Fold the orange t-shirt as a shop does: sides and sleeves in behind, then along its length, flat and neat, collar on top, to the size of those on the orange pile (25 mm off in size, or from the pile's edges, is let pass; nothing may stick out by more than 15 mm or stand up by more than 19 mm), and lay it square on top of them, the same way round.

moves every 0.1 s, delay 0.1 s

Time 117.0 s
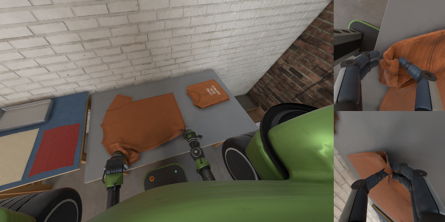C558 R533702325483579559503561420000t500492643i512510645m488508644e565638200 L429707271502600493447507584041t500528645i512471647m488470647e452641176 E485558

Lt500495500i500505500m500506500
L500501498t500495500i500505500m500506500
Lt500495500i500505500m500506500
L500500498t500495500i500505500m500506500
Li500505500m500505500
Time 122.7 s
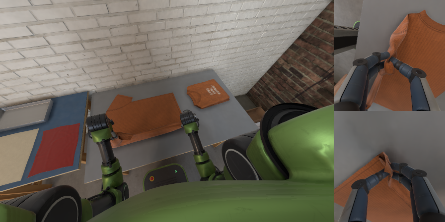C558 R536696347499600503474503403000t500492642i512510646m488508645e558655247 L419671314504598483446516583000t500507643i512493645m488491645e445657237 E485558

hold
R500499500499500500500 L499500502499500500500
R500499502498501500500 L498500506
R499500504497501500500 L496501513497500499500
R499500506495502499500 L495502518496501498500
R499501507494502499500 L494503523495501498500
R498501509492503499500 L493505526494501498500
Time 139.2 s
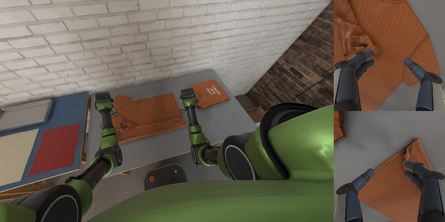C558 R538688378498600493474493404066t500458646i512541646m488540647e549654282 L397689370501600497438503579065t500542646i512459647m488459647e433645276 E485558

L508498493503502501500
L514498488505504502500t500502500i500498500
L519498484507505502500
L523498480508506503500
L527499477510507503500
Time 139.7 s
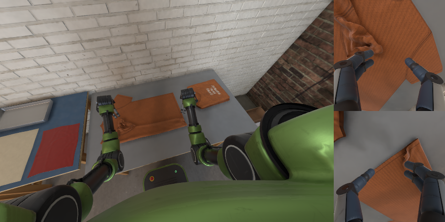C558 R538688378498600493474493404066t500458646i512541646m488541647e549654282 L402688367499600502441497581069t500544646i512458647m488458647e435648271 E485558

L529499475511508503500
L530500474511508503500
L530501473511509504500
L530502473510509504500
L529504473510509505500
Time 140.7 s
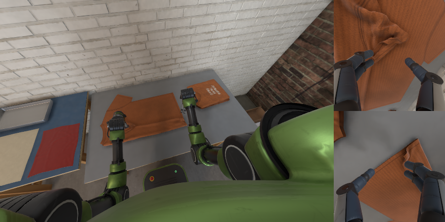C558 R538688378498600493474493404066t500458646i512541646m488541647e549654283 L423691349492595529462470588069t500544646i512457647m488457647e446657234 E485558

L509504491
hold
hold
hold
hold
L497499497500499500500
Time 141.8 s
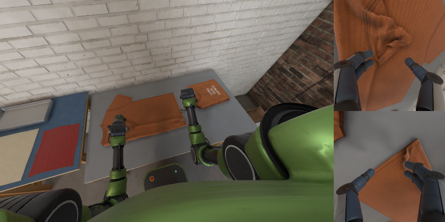C558 R538688378498600493474493404066t500458646i512541646m488541647e549654283 L422692344489594532461466585069t500544646i512457647m488457647e447656227 E485558

L473500485500488501500
L473501485499487501500
L473501485499487501500
L473502486499486501500
L473502486500487502500
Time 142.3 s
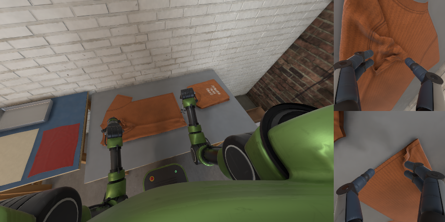C558 R538688378498600493474493404066t500458646i512541646m488541647e549654283 L411693339483594529447466578069t500544646i512457647m488457647e448656225 E485558

L474502487500487502500
L474502487500487502500
L474503487499488501500
L473506486499491501500
L472508486
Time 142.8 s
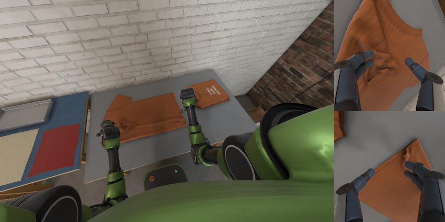C558 R538688379498600493474493404066t500458646i512541646m488541647e549654283 L401694334477594525435466568069t500544646i512457647m488457647e448656225 E485558

L473512486
L476515487
L483518490
L489518493
L495517496
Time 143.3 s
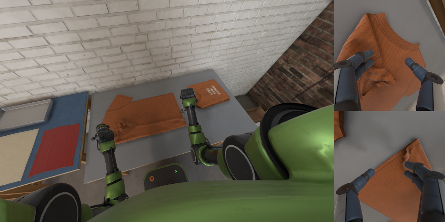C558 R538688378498600493474493404066t500458646i512541646m488541647e549654283 L392699330476594524433466566069t500544646i512457647m488457647e450656225 E485558

L498514497
L500510498
hold
hold
L500500499
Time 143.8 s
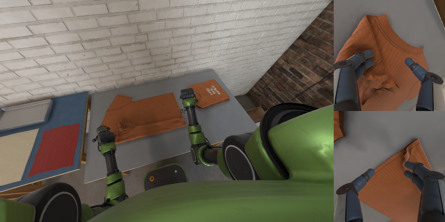C558 R538688378498600493474493404066t500458646i512541646m488541647e549654283 L391704329476594524433466566069t500544646i512457647m488457647e450656224 E485558

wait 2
L500499497
L501499495
L501500493
L502500492
L502500491
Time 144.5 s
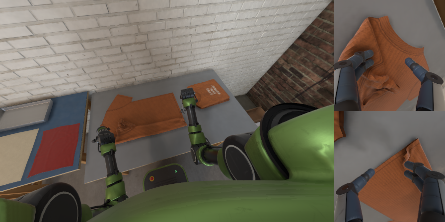C558 R538688378498600493474493404066t500458646i512541646m488541647e549654283 L391704328475594524434466566069t500544646i512457647m488457647e450656224 E485558

L502499491
L501499492
L501499492
L501500494
hold
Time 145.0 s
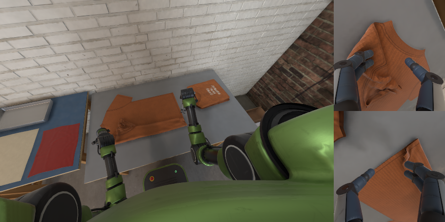C558 R538688379498600493474493404066t500458646i512541646m488541647e549654283 L391704325475594524434466566069t500544646i512457647m488457647e452656221 E485558

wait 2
L501500499
L501501499
L501502499501501499500
L501502499
hold
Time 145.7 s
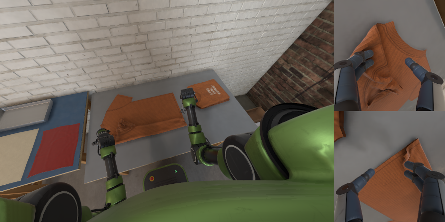C558 R538688379498600493474493404066t500458646i512541646m488541647e549654283 L392705324476594524434466567069t500544646i512457647m488457647e452655220 E485558

L501501499500500500500
L500500499
hold
hold
L501500498
L501500496
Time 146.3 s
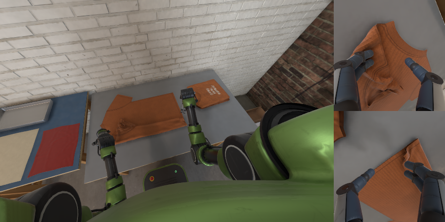C558 R538688379498600493474493404066t500458646i512541646m488541647e549654283 L392705324476594524434466567069t500544646i512457647m488457647e452655220 E485558

L501499495i500499500
L501499494
L502499494
L502500494
L502500494
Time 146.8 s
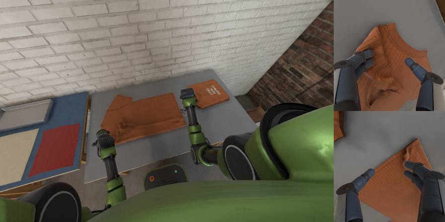C558 R538688379498600493474493404066t500458646i512541646m488541647e549654283 L392705323476594524434466567069t500544646i512457647m488457647e453655219 E485558

L501500494
L501499494
L501499494
hold
hold
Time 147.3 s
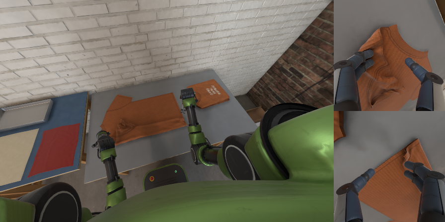C558 R538688379498600493474493404066t500458646i512541646m488541647e549654283 L393705321476594525434466567069t500544646i512457647m488457647e454655217 E485558

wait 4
L501500497
L501500495
L501500494
L501499493500499501500
L501499493
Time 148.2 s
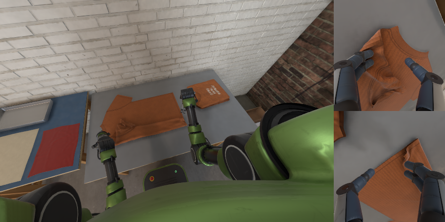C558 R538688379498600493474493404066t500458646i512541646m488541647e549654283 L393705320476594524434466567069t500544646i512457647m488458647e454655216 E485558

L502499493
L502500494500500500500m500499500
L502500494
L501500493
L501499493
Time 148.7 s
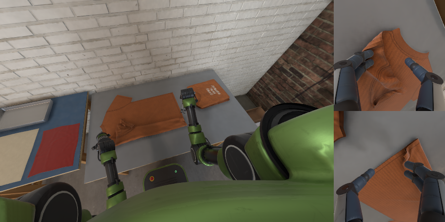C558 R538688379498600493474493404066t500458646i512541646m488541647e549654283 L393705317475594524433466566069t500544646i512457647m488457647e455654214 E485558

hold
hold
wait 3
Lm500498500
Rt500501500i500499500m500499500 Lt500499500i500501500m500499500
R500499500 L501496499t500498500i500502500m500501500
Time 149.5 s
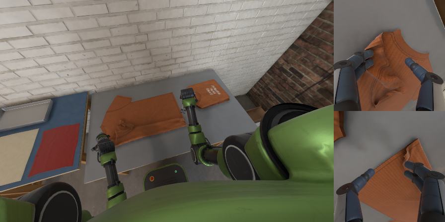C558 R538688379498600493474493404066t500458646i512541646m488540647e549654283 L394705316476594524433466566070t500544646i512457647m488457647e456654213 E485558

R499499501501499500500 L501491499t500493500i500505500m500505500
R498499503 L500483500t500498500i500502500m500502500
R497499504502498499500 L500477501t500492499i500506500m500506500
R496499505502497499500 L500474505498502499500t500501500i500499500m500501500
R495499506502495499500 L500475511497503497500t500502500i500499500m500499500
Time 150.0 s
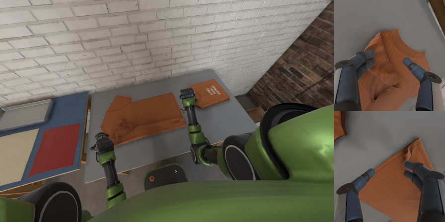C558 R537688380498600494475494403064t500459646i512540646m488540647e549654284 L394700316475594524433466566059t500538645i512461647m488461647e456654213 E485558

R494499507502494500500 L500478520495505496500i500498500m500498500
R493498507502494500500 L501481530494505495500
R493498506502494500500 L502484539494505495500
R494498506503494500500 L503486546494505494500
R494499505503494500500 L503487551494506494500
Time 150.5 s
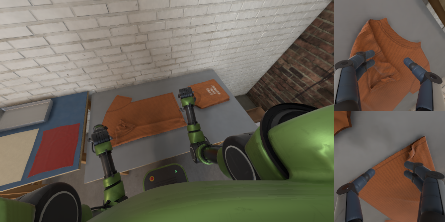C558 R535688383499600497483497402064t500459646i512540646m488540647e548654285 L394693326482597519436474572064t500541646i512460647m488460647e451656223 E485558

R494499505502494500500 L503489553494506494500
R493499505502494500500 L503490553494506494500
R493498506502494500500 L504492551494505495500
R493499506502494500500 L503494549495505495500
R493499506501495500500 L503495547495506496500
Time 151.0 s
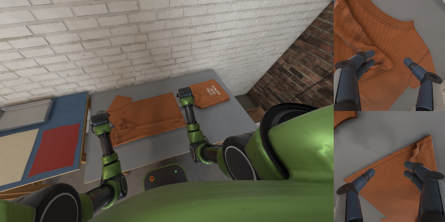C558 R532688385500600500491500400064t500459646i512540646m488540647e548653285 L395689346490599511440485579064t500541646i512460647m488460647e442656245 E485558

R492499506500495500500 L503496546496506496500
R492498506500496500500 L502496545495506497500
R491498506500496500500 L502496545496506497500
R491498505500496500500 L502496545496506497500
R491499505500496500500 L502497543496506497500
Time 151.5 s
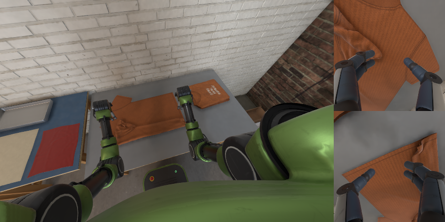C558 R529688388500600500497500400064t500459646i512540646m488540647e547653288 L397688364496600505446494584064t500541646i512460647m488460647e436651264 E485558

R491498504501496500500 L502497539496505497500
R493498504501497500500 L501498533497504498500
R494498503500497500500 L501498525498503499500
L501498516499502499500
L501498509
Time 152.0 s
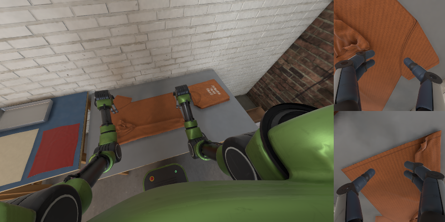C558 R526687389500600500502500400064t500459646i512540646m488540647e546652289 L397688378499600500451500587064t500541646i512460647m488460647e432643280 E485558

hold
hold
hold
hold
B503500500
B512500500
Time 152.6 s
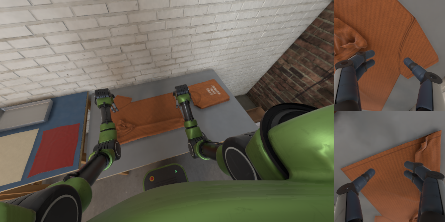C558 R526687390500600500502500400064t500459646i512540646m488540647e546652290 L397688380500600500452500587064t500541646i512460647m488460647e431642282 E485558

R500500500 B524500500
L499502502 B534500500
R499503504500500500500 B542500500
B547500500
B548500500
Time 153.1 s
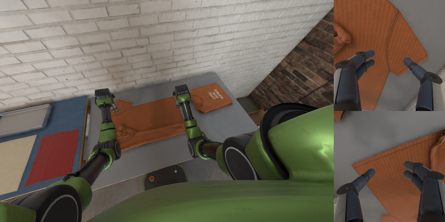C558 R521686391500600500502500400064t500459646i512540646m488540647e542650289 L393686381500600500452500588064t500541646i512460647m488460647e427640281 E485558

R501498497 B546501500
B540501500
B532500500
B522500500
B511500500
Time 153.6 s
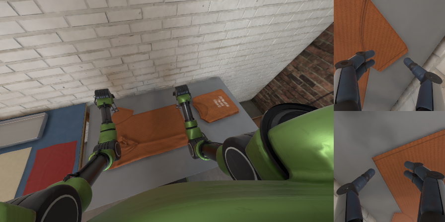C558 R525688386500600500503500400064t500459646i512540646m488540647e547652285 L397688376500600500451500587064t500541646i512460647m488460647e432642276 E485558

hold
hold
hold
hold
hold
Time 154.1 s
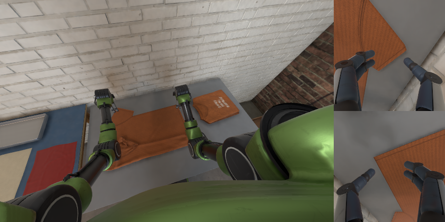C558 R522686387500600501503501400064t500459646i512540646m488540647e543651288 L394687376500600500451500587064t500541646i512460647m488460647e429641279 E485558

hold
hold
hold
R500501498t500502500i500497500m500497500 L500501499t500498500i500503500m500503500
R499505499t500503500i500498500m500498500 L500505501t500497500i500502500m500502500
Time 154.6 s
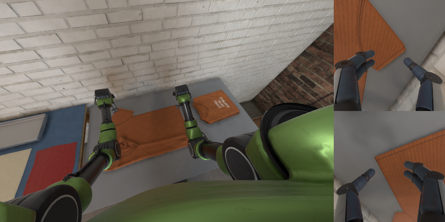C558 R523688385500600500503500400064t500459646i512540646m488540647e544652286 L395688375500600500451500587064t500541646i512460647m488460647e429642277 E485558

R498511500500499500500t500508499i500494500m500494500 L499510504t500493499i500506499m500506499
R497515501500498500500t500503500i500498500m500498500 L498514506t500498500i500502500m500502500
R496519500t500500499m500499500 L498518506500499500500
R496522500500498500500t500498500m500501500 L498520506
R496524499500498500500t500498500 L498522506501499500500i500499500m500499500
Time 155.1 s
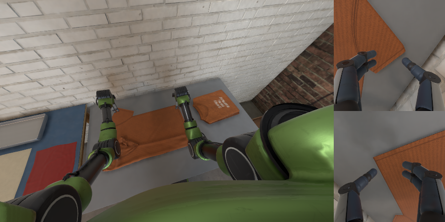C558 R522693386500600500505500400056t500463645i512536647m488536647e544653286 L394693377500600499451500587057t500537645i512464647m488464646e429641279 E485558

R497525500500497500500 L499523505501499500500
R498525500 L499525504
R498525500 L499525502
R499523499 L500523501
R499521499 L500520501
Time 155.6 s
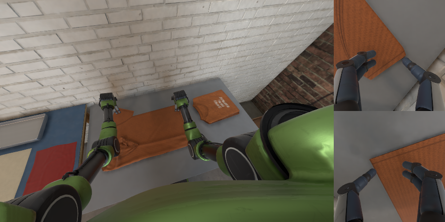C558 R520702388500600500508500400058t500462645i512536647m488537647e544651287 L393702380500600500449500586058t500538646i512463646m488463646e428638283 E485558

R499517499 L500516500
R500513499 L500512500
L500508499
hold
hold
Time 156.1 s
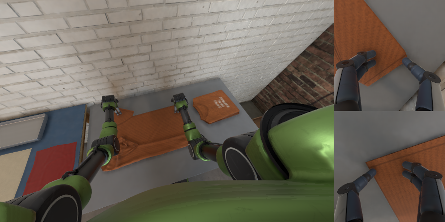C558 R520708388500600500508500400058t500462645i512536647m488537647e544652287 L393708381500600500449500586058t500538646i512463646m488463646e427637284 E485558

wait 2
R500500500
L501501499
R500501500 L501502499
R500501499 L501503499
L500502499
R500501499 L500503499
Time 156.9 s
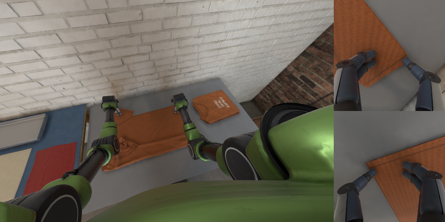C558 R520708388500600500508500400058t500462645i512536647m488537647e544652287 L393708381500600500449500586058t500538646i512463646m488463646e427637284 E485558

L500503499
R500501499
hold
hold
hold
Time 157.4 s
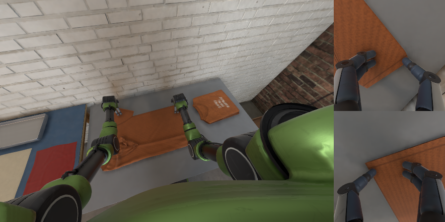C558 R520709388500600500508500400058t500462645i512536646m488537647e543652287 L392709381500600500449500586058t500538646i512463646m488463646e427637285 E485558

R500501499i500501500 Lt500501500m500501501
Li500501501
Rm500501500
R500502499
L500501499
hold
Rt500503500i500498500m500498500 L501502498t500497500i500502500m500502500
R500502497t500508499i500494499m500494499 L501502497t500492499i500506499m500506499
R501501496t500513498i500490499m500490499 L502502496t500487497i500510498m500510498
R501501495t500513498i500489499m500489499 L502501495t500486497i500512498m500512498
R501501495t500512498i500489499m500489499 L503501495t500488498i500511499m500511499
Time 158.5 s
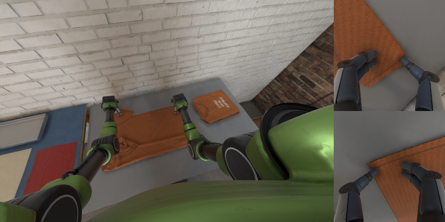C558 R520709388500600500508500400047t500468645i512533646m488533646e543652287 L393709381500600500449500586048t500532645i512467646m488467646e427637284 E485558

R501501494t500509498i500490499m500490499 L503501495t500491499i500509499m500509499
R501501494t500508499i500491499m500491499 L503501495t500493499i500508499m500508499
R501501494 L503501495i500507500m500507500
R500501495t500505500i500494500m500494500 L502501495t500495500i500507500m500507500
R500501495t500502500i500497500 L502502495t500497500
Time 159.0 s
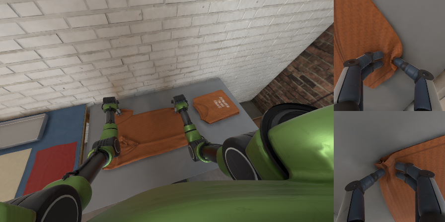C558 R520709386500600500508500400020t500483642i512519644m488520645e544652285 L394709379500600500449500586021t500518642i512480644m488480644e428639282 E485558

R500501495t500504500i500495500m500495500 L502502495t500495499i500506499m500506499
R501502495t500502500i500497500 L503502495t500496500i500504500m500504500
R501502494t500505499i500495500m500495499 L503502495t500495499i500505499m500505499
R501501494t500505499 L503502495t500496500i500504500
R501501494t500506498i500496499m500495499 L502502495t500495499i500504500m500504500
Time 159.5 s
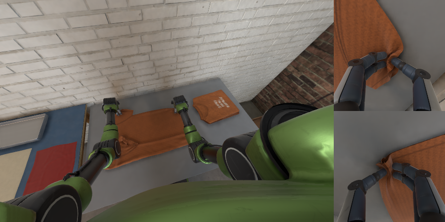C558 R520709384500600500508500400010t500486642i512514644m488514644e544653283 L394710378500600500449500586008t500512642i512487644m488487644e429640281 E485558

R501501494t500505499i500496500m500496500 L502501495i500503500m500503500
R501502494t500505499m500496500 L503502495t500496499i500503500m500503500
R500502494i500497500 L503502495t500496499i500503500m500503500
R500502495t500505499i500496500m500496500 L502502495i500503500m500503500
Rt500506498i500496499
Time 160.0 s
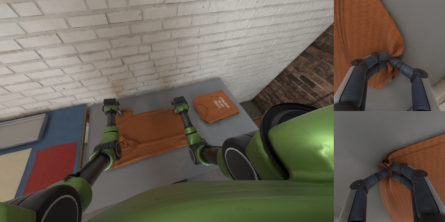C558 R520709383500600500508500400002t500490642i512509644m488509644e545653281 L395710376500600500449500586000t500508641i512492643m488492643e429641279 E485558

Rm500496499 L501502497t500496499i500503500m500503500
R501501498t500507498i500496499 Lt500495499
hold
R501502498 Lt500494498i500503499m500503499
Ri500495499m500496499
Li500504499m500504499
Rt500507497
R500502499m500495498
Rt500508497 Lt500494498
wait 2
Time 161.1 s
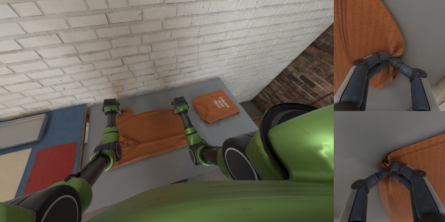C558 R520709382500600500508500400000t500491643i512508645m488508644e545653281 L396710376500600501449499586000t500508643i512493644m488493644e430642278 E485558

R501501499i500495498 L500502499i500504499
R501500499 L500501499m500504499
R501498499499500500500 L500498499498500500500
R501497500498500500500 L500496499498500499500
R501495500 L499493500498500499500t500493498i500505499
R501493500498500500500 L499490500498499499500t500493497m500505498
R501492500i500494498 L499488500
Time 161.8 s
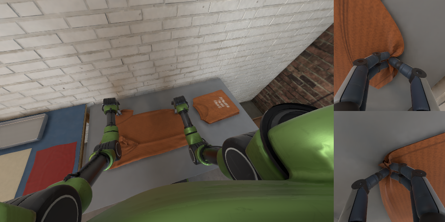C558 R523709380500600498507498400000t500491643i512508645m488508644e547654280 L398709375501600498450502587000t500507643i512493645m488493645e432642277 E485558

R501492500498500499500 L500488499498500500500t500493497i500506498m500506498
R501492500 L500489499498500500500
R501493499 L500489499
R501493498 L500489499
R501494498 L500488498
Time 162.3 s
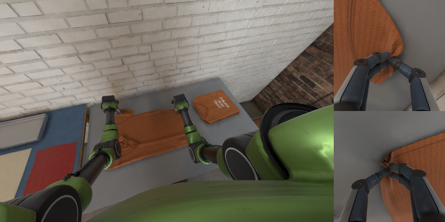C558 R521706382501600496508496400000t500491643i512508645m488508644e544653283 L395704376501600496449504586000t500507643i512493645m488493645e429640280 E485558

R501494498 L501488497499500500500t500492497
R501494498 L501489496
R501494498 L501490496499500499500m500506498
R501495498 L501491496i500507497
R501496498 L500492496m500507497
